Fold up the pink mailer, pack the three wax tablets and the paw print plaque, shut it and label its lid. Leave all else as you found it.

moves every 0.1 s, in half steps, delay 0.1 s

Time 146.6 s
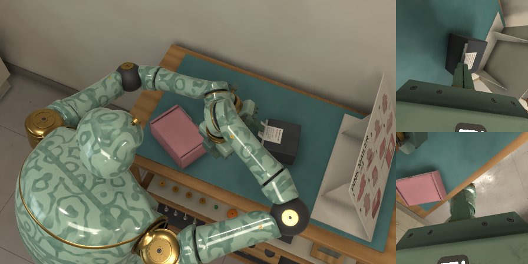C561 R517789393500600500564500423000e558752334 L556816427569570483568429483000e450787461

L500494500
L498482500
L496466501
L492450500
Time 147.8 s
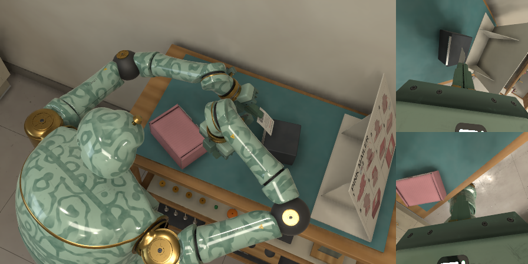C561 R518789393500600500564500423000e558752335 L553796428568571483569430483000e449775463

L478444501528546522500
L453442501532562527500
L431466503530564528500
L419486508525566525500
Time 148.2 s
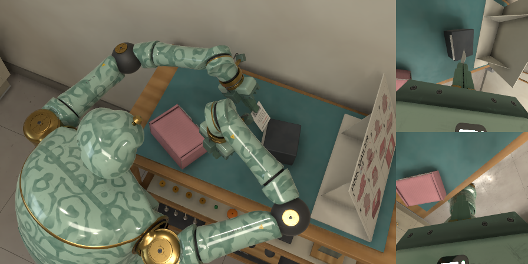C561 R518789393500600500564500423000e558752335 L546788429550583477566445449000e451763460

L416494509518568524500
L414500509515570525500
L415502507510570524500
L415502507503572522500
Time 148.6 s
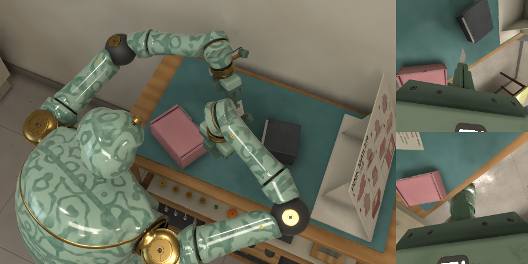C561 R518789393500600500564500423000e558752335 L529786431523593470540463416000e448754461

L413502507499572521500
L411502508493572520500
L413502507488572519500
L414504509482572517500
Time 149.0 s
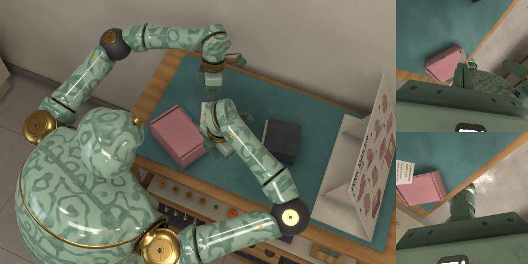C561 R518789393500600500564500423000e558752334 L512786432493593463498463407000e445749461

L416506509477570516500
L416514509473568515500
L421524505468566514500
L443548504462564514500
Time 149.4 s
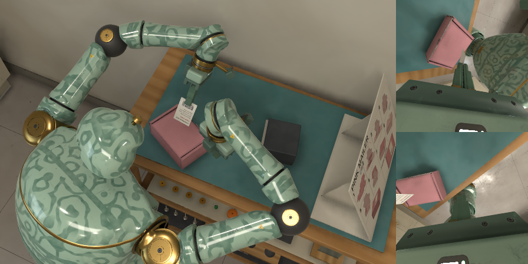C561 R518789393500600500564500423000e558752334 L495788434465584458460446426000e442747462

L468564504462558514500
L488548501475536508500
L496520499490514502500
hold
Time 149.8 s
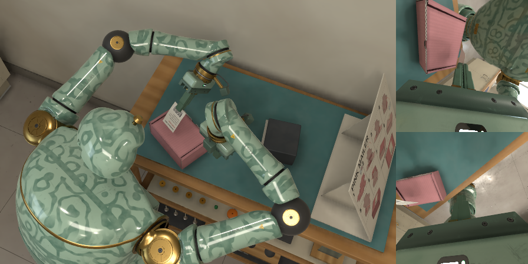C561 R518789393500600500564500423000e558752335 L490797435445571455445429456000e446750460

L496500501
hold
hold
L491528498
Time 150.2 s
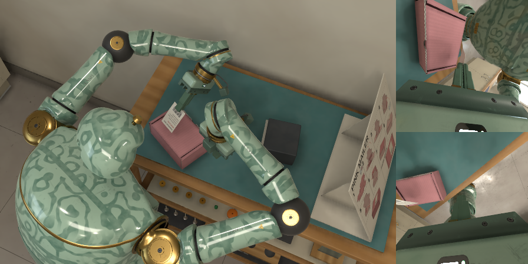C561 R518789393500600500564500423000e558752335 L489797435445571456445429456000e446751460

L486554495
L489552497
L498532500
L505524505500500500500
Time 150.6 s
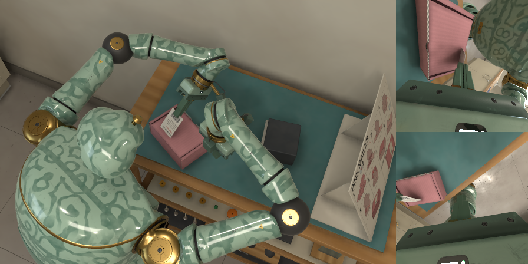C561 R518789393500600500564500423000e558752334 L487806435445571456445429456000e445756463

L513528509
L516532513
L513532509
L508532506
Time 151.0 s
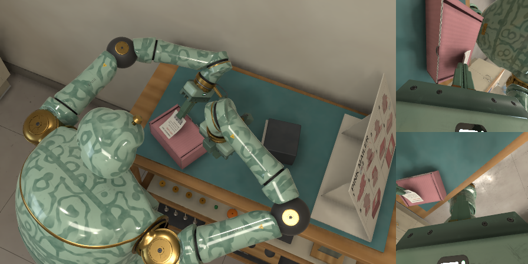C561 R518789393500600500564500423000e558752334 L490812437445571456445429456000e448759462

L503528503502500500512
L498514499505500495500
L492494494511500487511
L490488492517500479500
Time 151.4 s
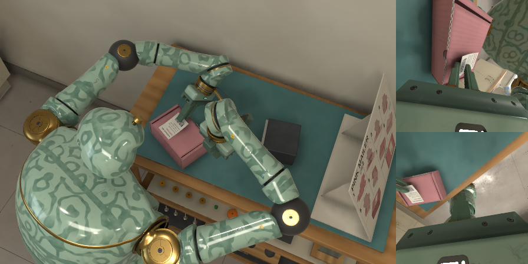C561 R518789393500600500564500423000e558752335 L490817437446573457443431454024e449763462

L492492492522500472500
L495498495523500469500
L497500497523500469500
L500504498524500471500
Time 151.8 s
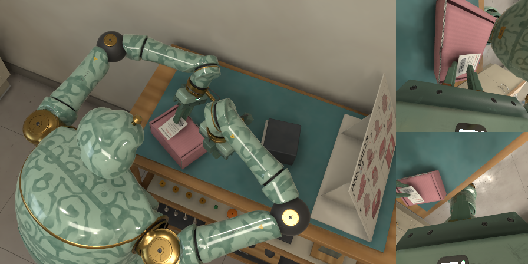C561 R518789393500600500564500423000e558752334 L489816436462588470431452445024e440760468

L500506500524500471503
L500506500523500469500
L500506500523500469500
L500508500523500469500
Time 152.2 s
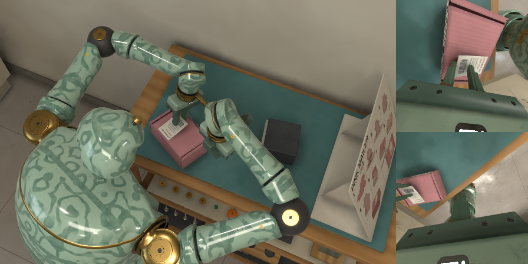C561 R518789393500600500564500423000e558752334 L489817436483597486424478439027e433759473

L500510500524500471500e476506512
L500512500524500471500e478510512
L500514498520500474500
L500512498517500479500
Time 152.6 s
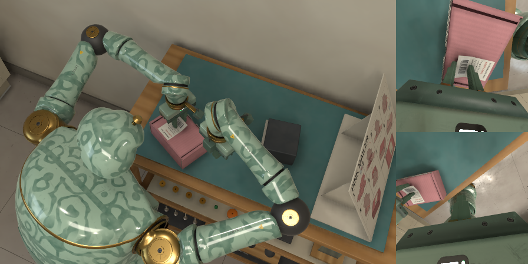C561 R518789393500600500564500423000e558752334 L489820436504600503422505438027e427760475

L500514498513500484500
L500516498506500492500
hold
hold
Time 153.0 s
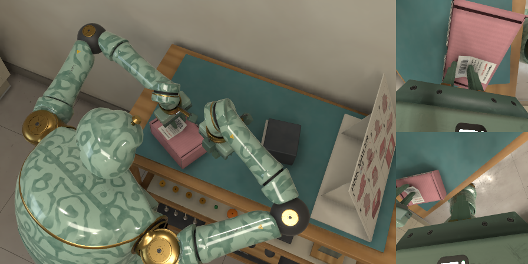C561 R517789393500600500564500423000e558752335 L489819436514598511423518438026e425760476

hold
L505512503499500502500
L508508506495500505511
L512506507495500505500
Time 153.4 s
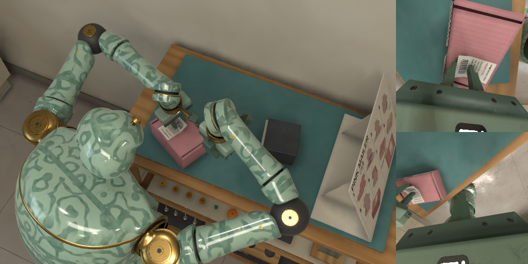C561 R517789393500600500564500423000e558752335 L489819436512599510423516438027e425760476

L510506508495500505514
L513506509497500503500
L510506508499500502511
L508506508
